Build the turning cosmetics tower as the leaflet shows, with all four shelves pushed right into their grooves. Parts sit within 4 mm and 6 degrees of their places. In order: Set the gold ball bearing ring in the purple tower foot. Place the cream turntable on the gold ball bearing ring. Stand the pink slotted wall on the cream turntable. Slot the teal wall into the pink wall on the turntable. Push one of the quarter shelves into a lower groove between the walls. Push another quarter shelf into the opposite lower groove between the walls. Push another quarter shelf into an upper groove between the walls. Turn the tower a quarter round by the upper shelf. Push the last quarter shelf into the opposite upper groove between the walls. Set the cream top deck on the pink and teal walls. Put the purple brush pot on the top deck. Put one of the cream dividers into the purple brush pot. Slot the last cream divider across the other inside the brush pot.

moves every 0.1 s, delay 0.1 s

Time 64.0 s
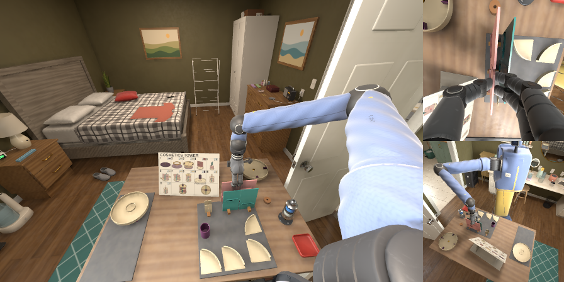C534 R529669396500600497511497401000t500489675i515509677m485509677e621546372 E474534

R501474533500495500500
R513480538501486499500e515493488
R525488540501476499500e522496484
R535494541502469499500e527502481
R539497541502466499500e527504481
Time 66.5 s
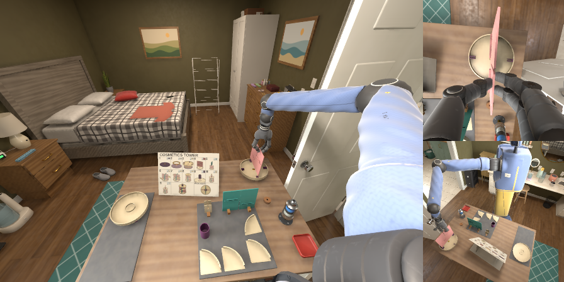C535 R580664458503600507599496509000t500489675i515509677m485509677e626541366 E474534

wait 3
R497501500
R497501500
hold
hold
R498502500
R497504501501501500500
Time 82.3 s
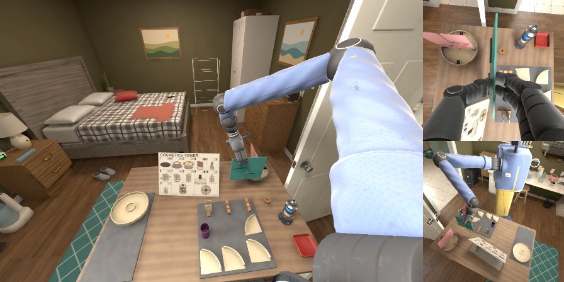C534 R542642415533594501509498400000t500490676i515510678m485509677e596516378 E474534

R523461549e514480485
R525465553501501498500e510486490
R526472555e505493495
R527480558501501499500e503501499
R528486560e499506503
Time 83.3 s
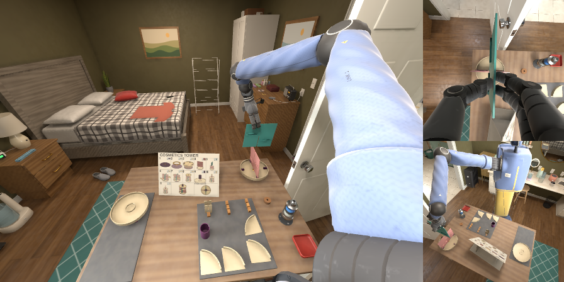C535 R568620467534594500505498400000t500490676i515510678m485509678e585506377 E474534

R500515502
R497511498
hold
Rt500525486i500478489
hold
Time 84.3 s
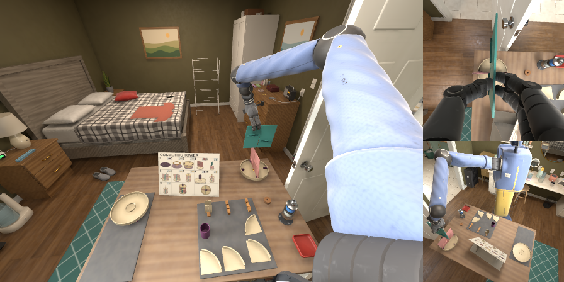C535 R569624469534594501505499400000t500490676i515510678m485509677e585508379 E474534

hold
hold
hold
hold
R497500499
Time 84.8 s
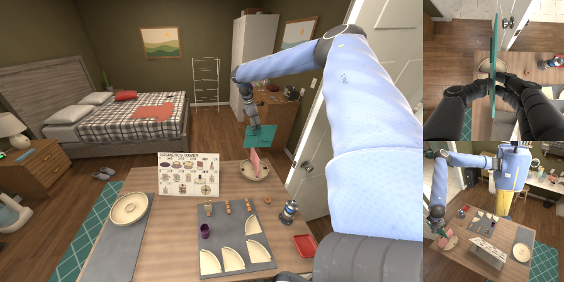C535 R569624468534594501505499400000t500490676i515510678m485509677e585508378 E474534

hold
R497501500
hold
hold
hold
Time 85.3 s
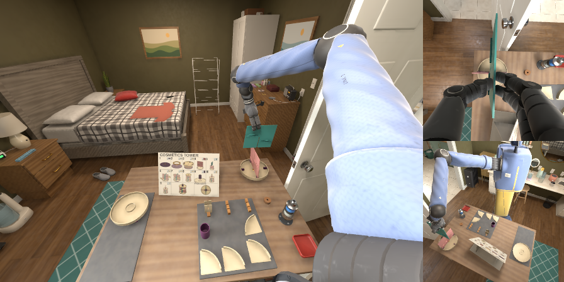C535 R569624468534594501505499400000t500490676i515510678m485509677e586508378 E474534

R496503501499500499500
R495504500498500499500
R494504500497500499500
R494504500497499499500
R494504500497499499500
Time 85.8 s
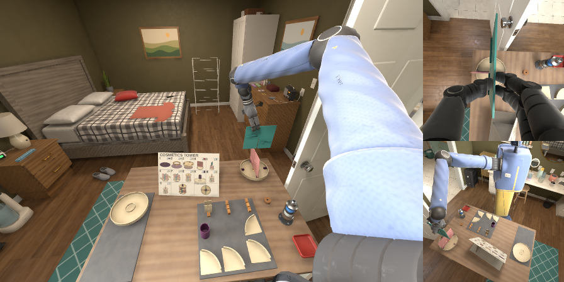C535 R568625468535594498505496400000t500490676i515510678m485509677e583509379 E474534

R495504499498500499500
R495505499498500499500
R495505499498500499500
R496503500498500499500
hold
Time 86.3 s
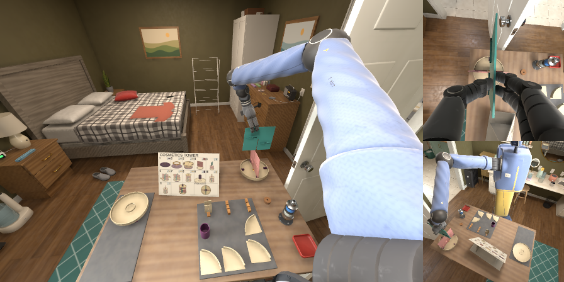C535 R566627467536593495506492400000t500490676i515510678m485509677e579510381 E474534

hold
hold
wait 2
R497501501
R497502501
R498502501t500525487i500477488
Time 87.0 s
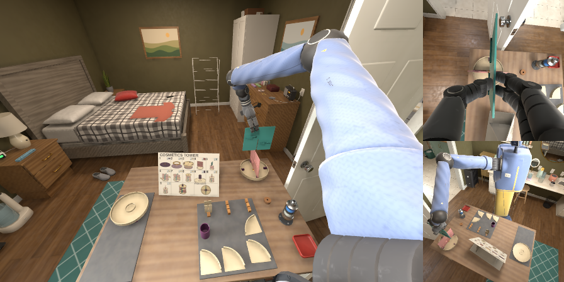C535 R566627468537593494506492401000t500490676i515510678m485509677e578510381 E474534

hold
hold
hold
R497502500
R497503501
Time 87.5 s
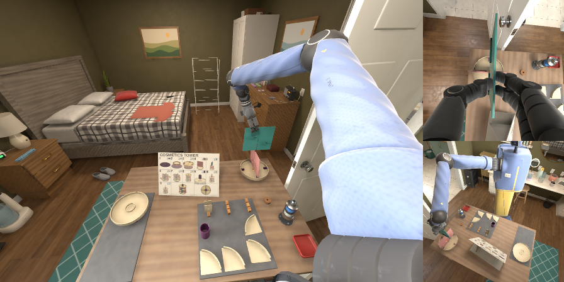C535 R566627468537593494506492401000t500490676i515510678m485509678e578511381 E474534

R498505501
R498506501
R498506501
R498506501
R498506500
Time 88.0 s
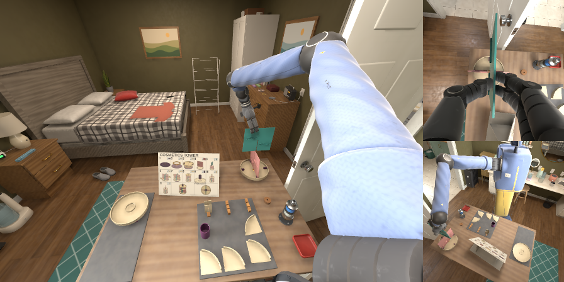C535 R566629468537593494506491401000t500490676i515510678m485509678e577512382 E474534

R498506500
R497504500
hold
hold
hold
R498511500
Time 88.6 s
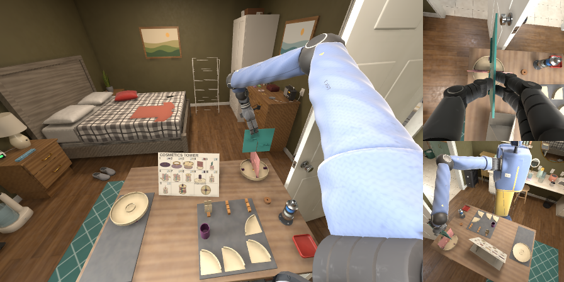C535 R566631468537593494506491401000t500490676i515510678m485509678e577513382 E474534

R498522500
R498531500
R498532501e503523507
R499532501e504522506
R500528501e506522505
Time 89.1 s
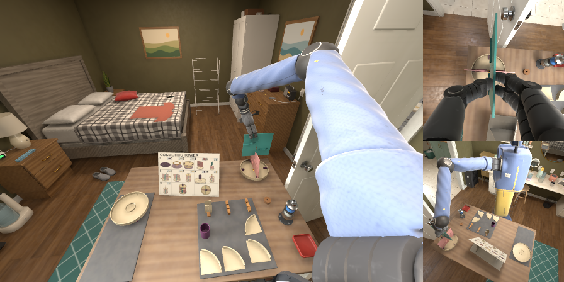C535 R566641468537593494506491401000t500490676i515510678m485509678e577519385 E474534

R500522500e508519503
R500516499
R498508499
R498503499
hold
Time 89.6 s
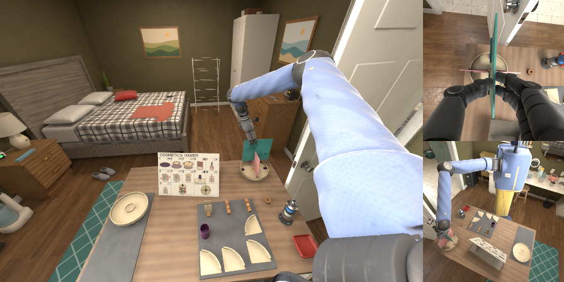C535 R567652468537593494506491401000t500490676i515510678m485509678e576523385 E474534

hold
hold
R497503501
R498506501
R498508501
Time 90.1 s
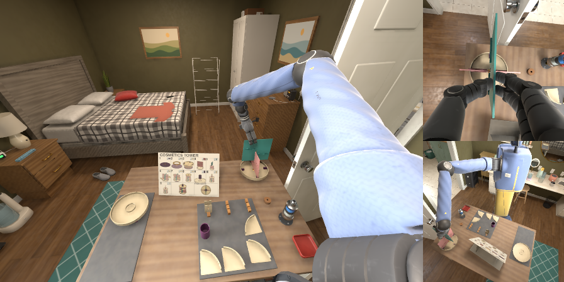C535 R567652468537593494506492401000t500490676i515510678m485509678e577524386 E474534

R498508501
R498507500
R498506500
hold
hold
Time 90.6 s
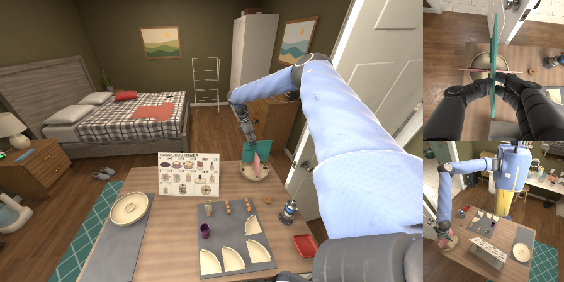C535 R567655468537593494506491401000t500490676i515510678m485509678e576526386 E474534

hold
hold
hold
hold
R498501500
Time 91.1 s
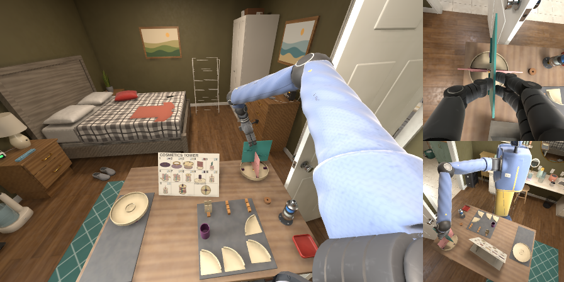C535 R567655468537593494506492401000t500490676i515510678m485509678e576525386 E474534

hold
hold
R500506500
R502510500
R503512500
R502511500e510520502
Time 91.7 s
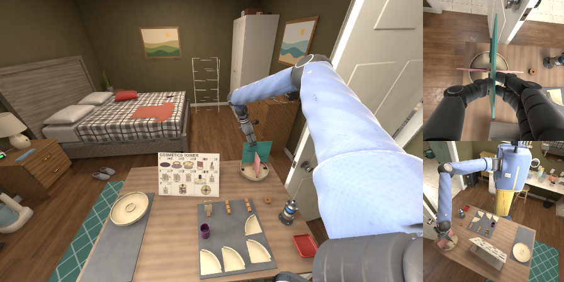C535 R568657468537593494506491401000t500490676i515510678m485509678e577527387 E474534

R501515500e511527503
R500519500
R499522500
R497523500
R497520500
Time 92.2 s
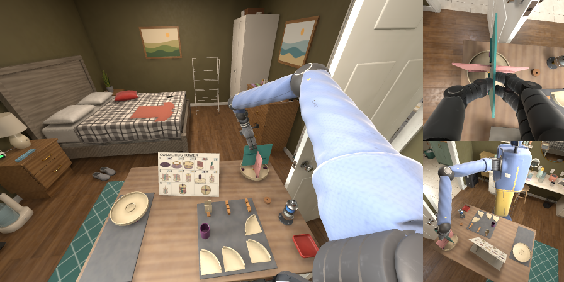C535 R569665468537593494506491401000t500490676i515510678m485509678e578534388 E474534

R498516499
R499509499
hold
hold
hold
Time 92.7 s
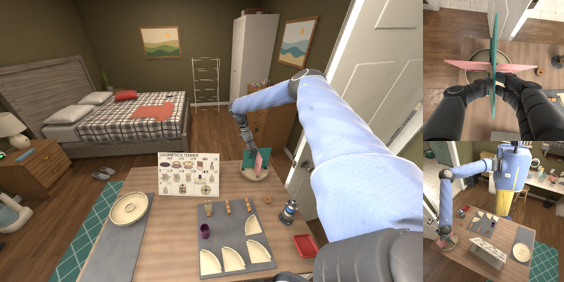C535 R569672467537593494506491401000t500490676i515510678m485509678e578537388 E474534

R497502500
R497504500
R498506501t500524487i500476487
R499507501
R499507500e507519501
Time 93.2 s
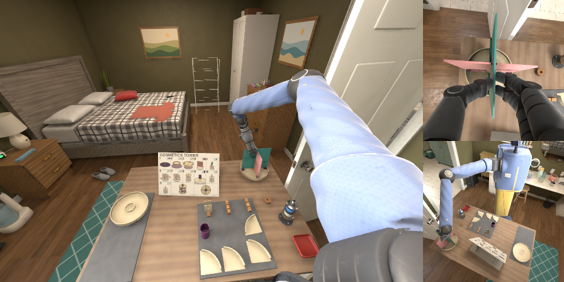C535 R569673468537593494506492401000t500489676i515509678m485509678e577539389 E474534

R498507500e510521500
R498507500500501500500e506519501
R498507500
R497506500
R497505499
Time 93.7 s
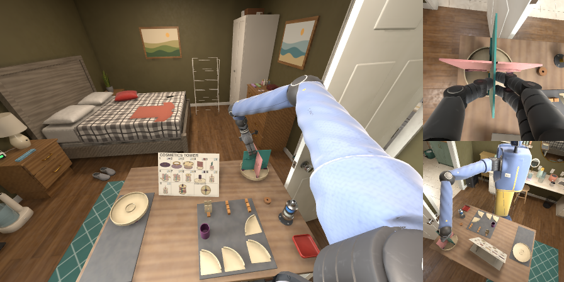C535 R569676468536593494505491401000t500489676i515509678m485509678e578543389 E474534

R498504499
R499500500
hold
hold
hold
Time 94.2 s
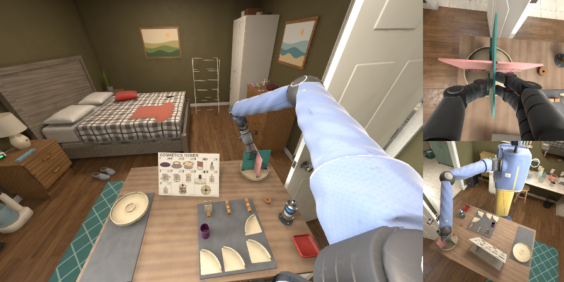C535 R569676468536593494505492401000t500489676i515509678m485509678e579543389 E474534

R498501500
hold
Rt500516492i500484492m500486494
Rt500504499i500496499m500497499
Rt500499500i500501500m500501500
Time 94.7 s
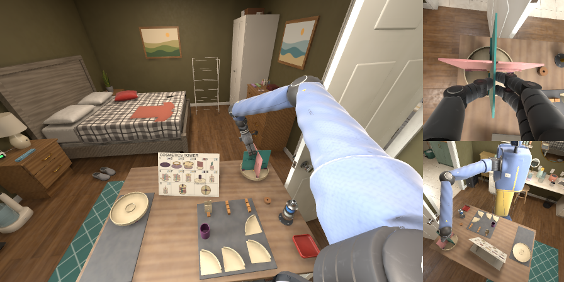C535 R569677468536593494505491401000t500489676i515509678m485509678e579543389 E474534

Rt500498500i500502500m500502500
Rt500497499i500503499m500503499
Rt500495499i500505499m500505499
Rt500490500i500510500m500510500
hold
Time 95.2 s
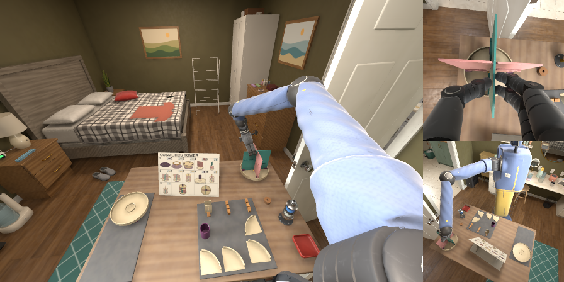C535 R569676468537593494505492401006t500485676i515513677m485513677e579543389 E474534

hold
hold
Ri500501500m500501500
hold
hold
R497491500
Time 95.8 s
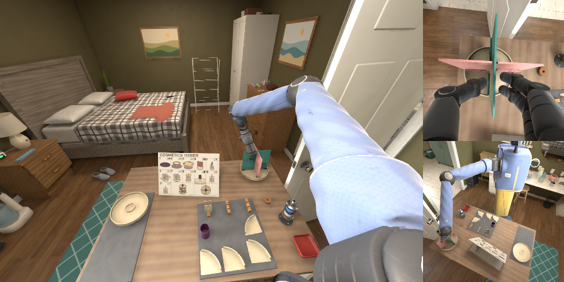C535 R569677468537593494505491401023t500476676i515522678m485522678e579543389 E474534

R496480499t500503500i500496500m500496500
R494474494503503502500i500498499m500498499
R493478486507508504500t500510496i500492497m500492497
R494492475512513507500t500501500i500499500m500499500e553491480
R493508466515518509500t500507498i500494499m500494499
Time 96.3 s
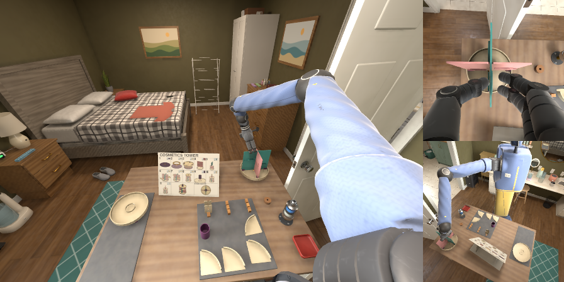C535 R567667464533594499498499400012t500483674i515517676m485517676e592535383 E474534

R492518459518521511500t500496502i500503502m500504502
R491521457519524512500t500503500i500497500m500498500
R489524453519527513500t500496502i500503501m500503501
R487526449517529514500e562527462
R487527446514531514500m500502501e552525465
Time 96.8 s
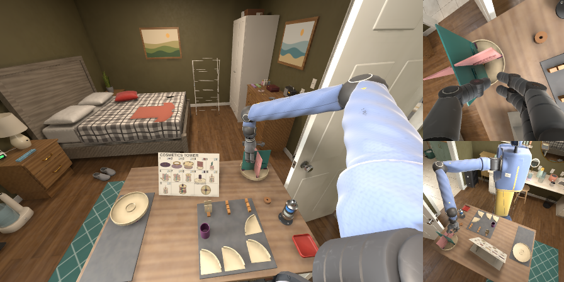C534 R563674446519596519461525411011t500483675i515516677m485517677e618540372 E474534

R487528445510532514500
R487529444507533514500
R486528443505534514500
R486528443503534513500e524521481
R486528443500535512500e517517487
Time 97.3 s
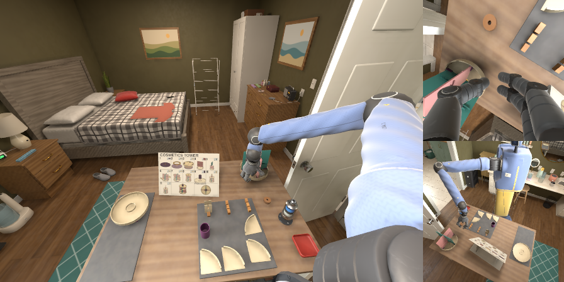C534 R557688417510595529414523455016t500480677i515518678m485519678e633551363 E474534

R486527443497535510500e511516492
R486527443494535508500e505515496
R486527446491535507500
R486526449489534505500
R488524454488531504500
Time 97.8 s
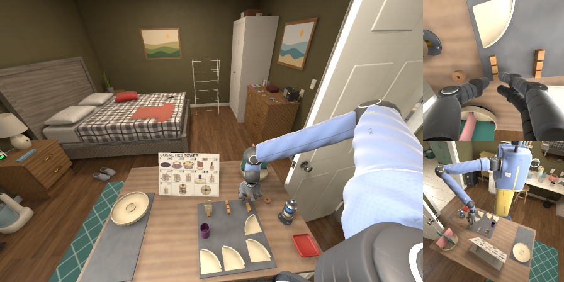C534 R551703385510598516403506522016t500480677i515518678m485519678e627560369 E474534

R490519461488526503500e513520489
R493515471489520502500e519520485
R495511480491514501500e518514486
R495506489495509501500e517508486
R496503495e516503487
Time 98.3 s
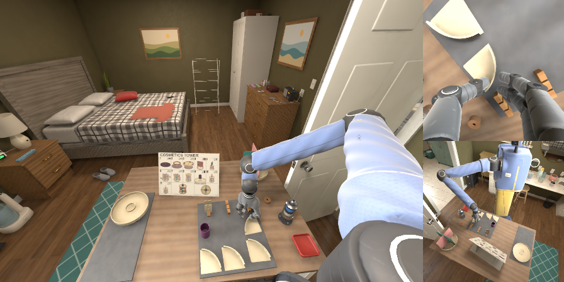C534 R548710368509600496416510554016t500480677i515518678m485519678e626566369 E474534

hold
hold
R499501501499500500500
hold
hold
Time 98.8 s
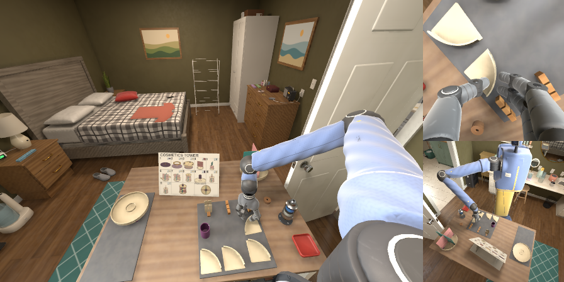C534 R547711367508599494418510557016t500480677i515518678m485519678e626567369 E474534

hold
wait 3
R499502501
hold
hold
hold
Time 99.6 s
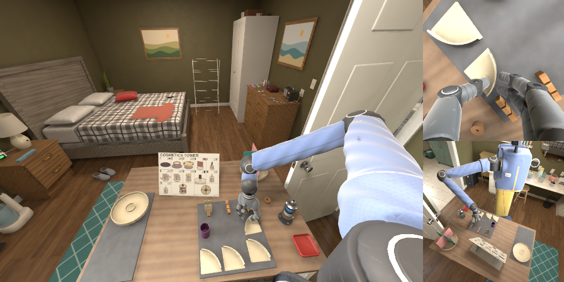C534 R547711367508599494418510557016t500480677i515518678m485519678e626567369 E474534

R497507499
R497514498500500499500
R497518499
R497518500
R498517500
R499513500
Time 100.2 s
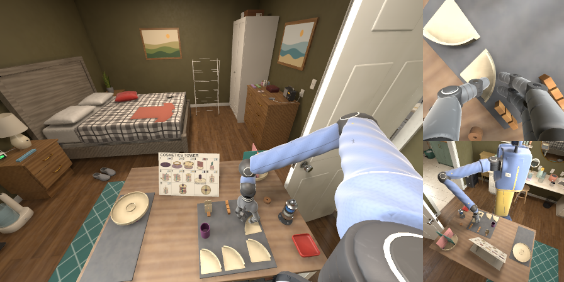C534 R547717366509599494418511557016t500480677i515518678m485519678e623571371 E474534

R499507500
hold
hold
Rt500504500i500497500m500496500
R498501500t500505500i500496500m500495500
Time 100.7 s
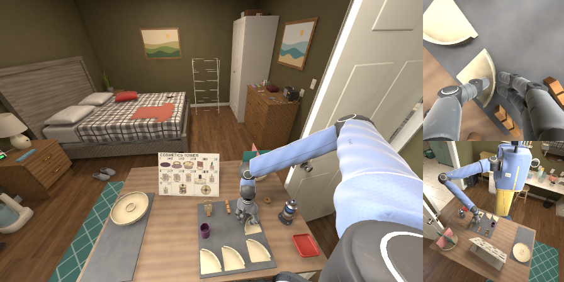C534 R547720366509599494418511557015t500481677i515518678m485518678e623572370 E474534

Rt500505500i500496500m500495500
Rt500505500i500496500m500495500
Rt500505500i500496500m500495500
Rt500505500i500496500m500495500
Rt500504500i500496500m500495500
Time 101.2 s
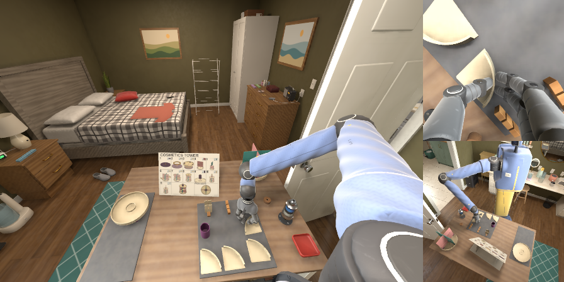C534 R547720366509599494418511557001t500488677i515512678m485511678e623572371 E474534

Rt500499500i500496501m500499500
Rt500504498i500498499m500496498
Rt500512495i500493497m500491496
Rt500519491i500489494m500486494
R498500500t500520490i500487494m500485493
R498491500500499500500i500486494m500484493
R499481502500498500500e521488486
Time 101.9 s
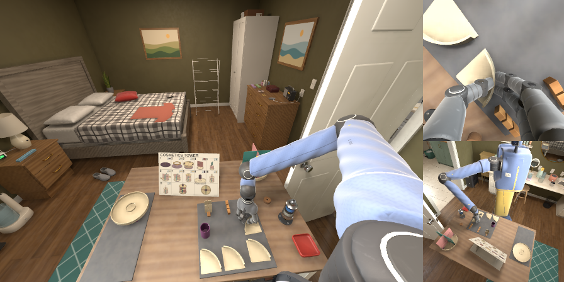C534 R547720366509599494418511556000t500491676i515510678m485510678e623572370 E474534

R505477507500490500500e526483483
R511479514499480501500e532488476
R518486519499472502500e541497467
R522492523498467502500e540499467
R524494526498464502500e536496469
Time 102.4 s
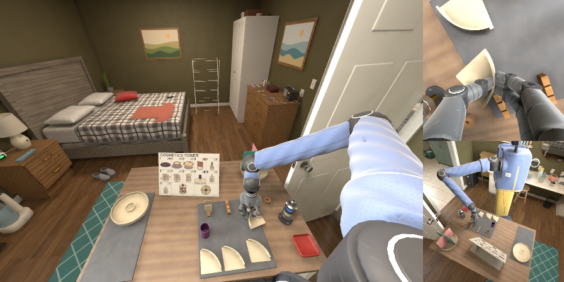C534 R552710371508600496406509534000t500491676i515510678m485509678e631567365 E474534

R523493528499464502500e533494470
R523494526499464502500e531493471
R524494525499463502500e530493471
R524493526500463502500e527493472
R523494525501463501500
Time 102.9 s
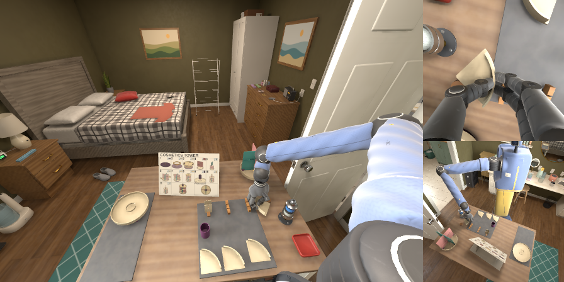C534 R565706385505600497405504469000t500491676i515510678m485509678e642564355 E474534

R522493525501464501500
R523493525500463501500
R524493525500463501500
R523494525501464501500
R524494526501464501500
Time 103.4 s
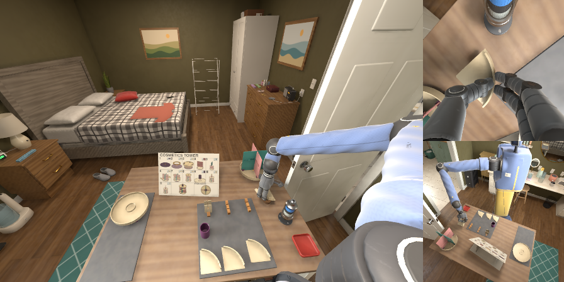C534 R577703398502600500445501417000t500491676i515510678m485509678e649562347 E474534

R523493526501463501500
R523493526501463500500
R523494525502464500500e512497486
R523494525502463500500
R523493525502463500500
